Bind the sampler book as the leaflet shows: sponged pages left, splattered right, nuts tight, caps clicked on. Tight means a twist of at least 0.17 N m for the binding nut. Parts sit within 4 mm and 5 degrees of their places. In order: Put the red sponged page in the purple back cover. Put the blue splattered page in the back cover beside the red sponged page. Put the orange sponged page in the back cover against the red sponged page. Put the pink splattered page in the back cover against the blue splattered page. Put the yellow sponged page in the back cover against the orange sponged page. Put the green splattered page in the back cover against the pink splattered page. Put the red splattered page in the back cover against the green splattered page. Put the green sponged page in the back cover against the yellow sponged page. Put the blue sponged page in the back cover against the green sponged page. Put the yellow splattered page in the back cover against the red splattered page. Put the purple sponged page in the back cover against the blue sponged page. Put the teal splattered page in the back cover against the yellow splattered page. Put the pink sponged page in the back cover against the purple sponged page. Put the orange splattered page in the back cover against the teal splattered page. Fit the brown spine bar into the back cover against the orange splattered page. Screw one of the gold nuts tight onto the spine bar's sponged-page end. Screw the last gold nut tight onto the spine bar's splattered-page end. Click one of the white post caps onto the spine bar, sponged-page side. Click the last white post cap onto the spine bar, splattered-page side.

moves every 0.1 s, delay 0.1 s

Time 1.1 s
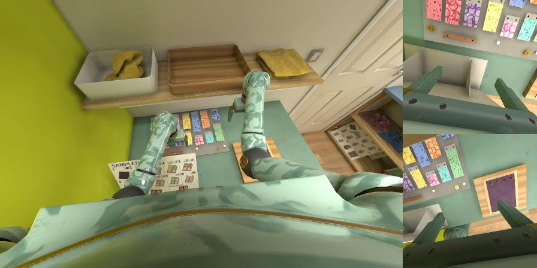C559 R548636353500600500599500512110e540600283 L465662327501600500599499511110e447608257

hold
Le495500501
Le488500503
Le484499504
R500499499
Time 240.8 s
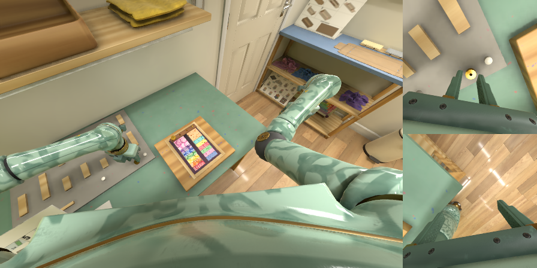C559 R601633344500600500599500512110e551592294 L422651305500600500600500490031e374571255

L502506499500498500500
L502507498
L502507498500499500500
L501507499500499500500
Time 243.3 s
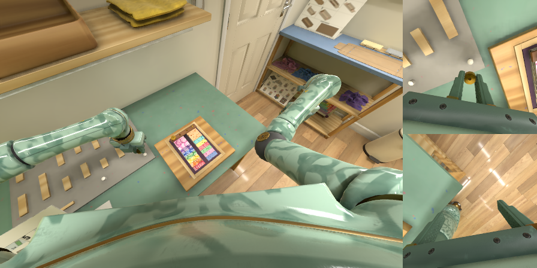C559 R601633344500600500599500512110e551592294 L433639312500600500600500505023e378569263

L542499530500486500500
L542499530500486500500
L542499530501486500500
L542499530502486500500
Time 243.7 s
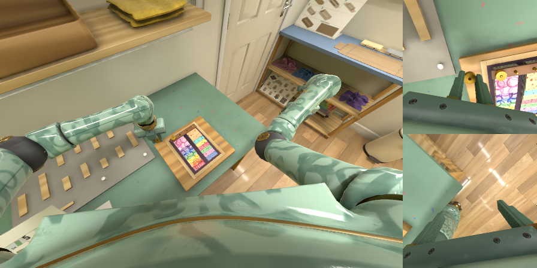C559 R601633344500600500599500512110e551592294 L451639325500600499596500527023e393573279

L542499530501485500500
L542499531501486500500
L542500531501487500500
L539501529502487499500
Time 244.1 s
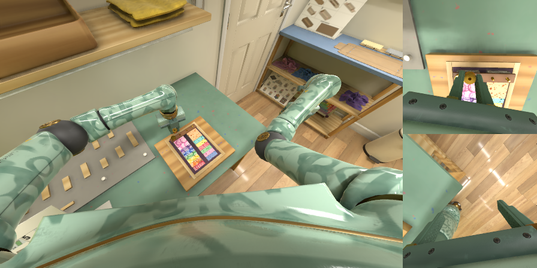C559 R601633344500600500599500512110e551592294 L470639339499600499588501547023e413574290

L536502526502487499500
L528502521501489500500
L519501514501493500500
L510501508
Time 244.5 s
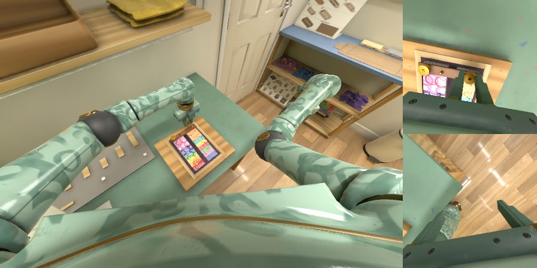C559 R601633344500600500599500512110e551593294 L484640349499600499579501562023e434572296

L503500503501499500500
hold
hold
hold
hold
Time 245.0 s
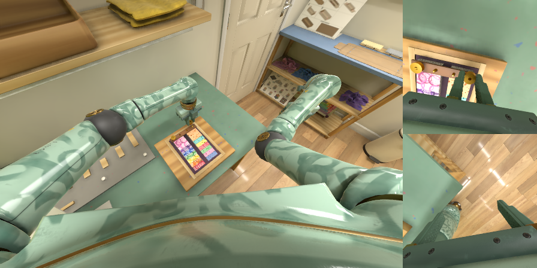C559 R601633344500600500599500512110e551593294 L486640350500600500578500563023e438571297

hold
L499500499
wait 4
L501499498
L503499497
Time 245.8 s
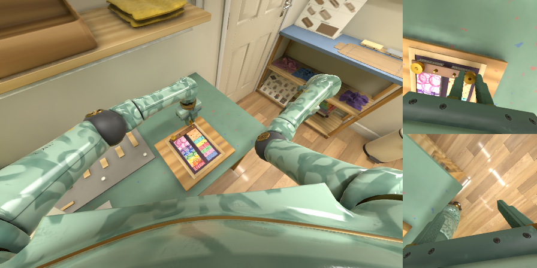C559 R601633344500600500599500512110e551592294 L486640350500600500578500563023e438572297

L504500496
L504500495
L504500495
L503500496
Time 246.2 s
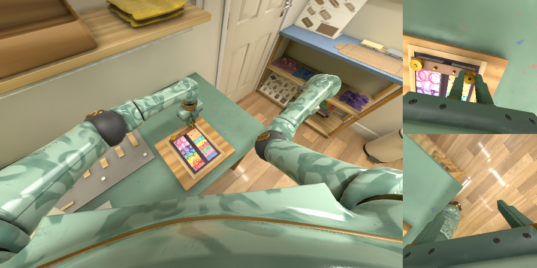C559 R601633344500600500599500512110e551592294 L487640348500600500578500563023e438572296

hold
L501501499
L500503499
L500503499
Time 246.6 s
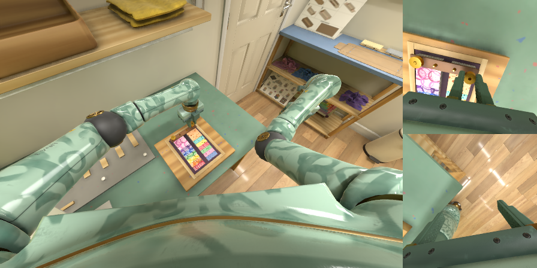C559 R601633344500600500599500512110e551592294 L488641348500600500578500563023e438572296

L500504500
L500504500
L500505500
L499504500
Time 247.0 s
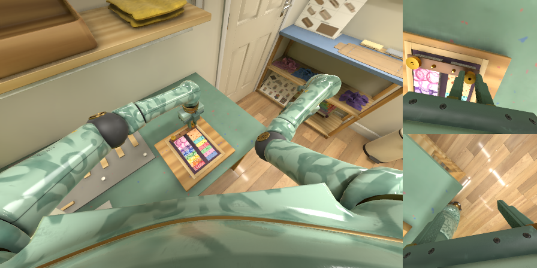C559 R601633344500600500599500512110e551592294 L488643347500600500578500563023e439573296

L499503499
L500502499
hold
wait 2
L500501499500503500500
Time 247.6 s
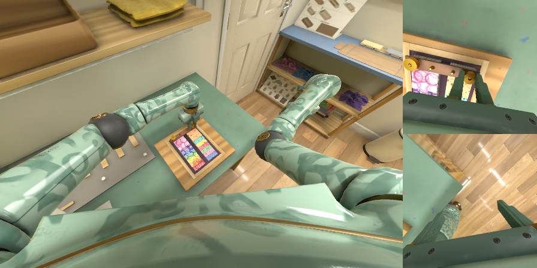C559 R601633344500600500599500512110e551593294 L488644348500600500578500563023e440574296

L500501499500522500500
L500501499500542500500
L500501499500550500500
L500501499499552500500
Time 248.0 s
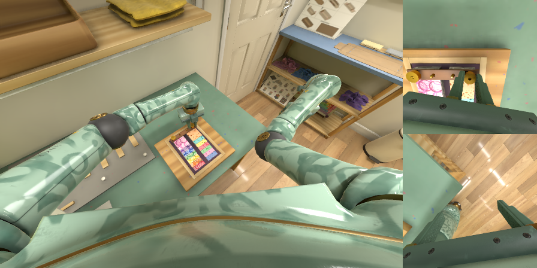C559 R601633344500600500599500512110e551593294 L488644348500600500594500535023e439574296

L500501499499553500500
L500501499500553500500
L500501499500553500500
L500501499499552501500e501497502
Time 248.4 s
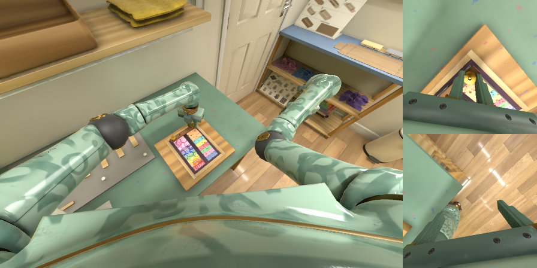C559 R601633344500600500599500512110e551592294 L488644348500600501591500458023e439574295

L500501499499553501500
L499501499500553500500
L499501499500553500500
L499501499500552501500
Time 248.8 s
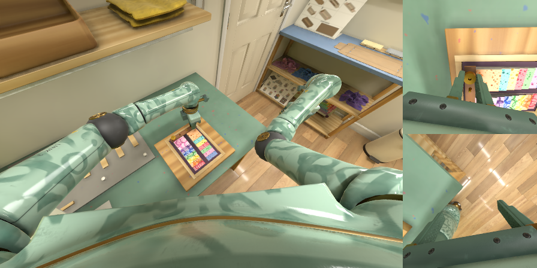C559 R601633344500600500599500512110e551592294 L488644347501600500533500406023e439573296

L499501500500553501500
L499501500499553501500
L499501500500552501500
L499501500500553501500
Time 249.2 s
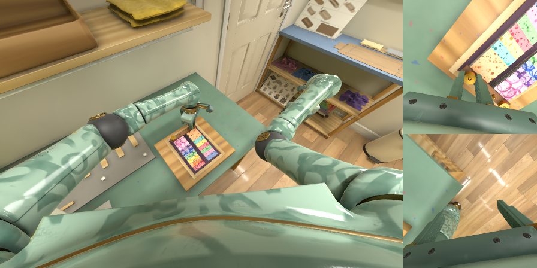C559 R601633344500600500599500512110e551592294 L488644348500600500456500410023e439574296

L499501500500553500500e501498502
L499501500500552500500
L499501500500552501500
L500501500500552501500
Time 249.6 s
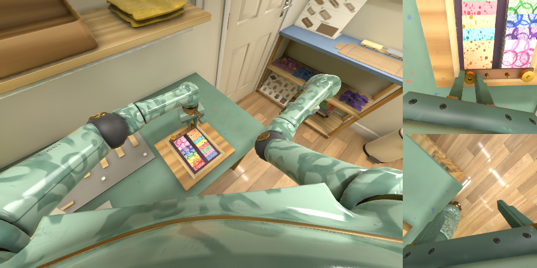C559 R601633344500600500599500512110e551592294 L488644348501600500405501469023e439573296

L500501500500552501500
L500500500499552501500
L500500500499553501500
L500500500500548500500
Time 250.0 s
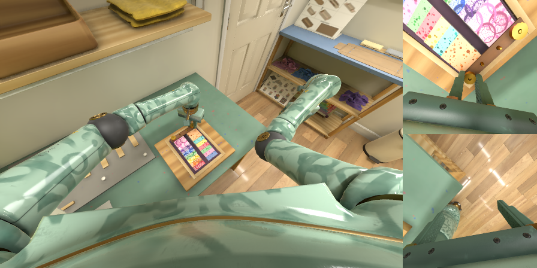C559 R601633344500600500599500512110e551593294 L488644348500600500411500546023e439573296

L500500500500530500500
hold
hold
hold
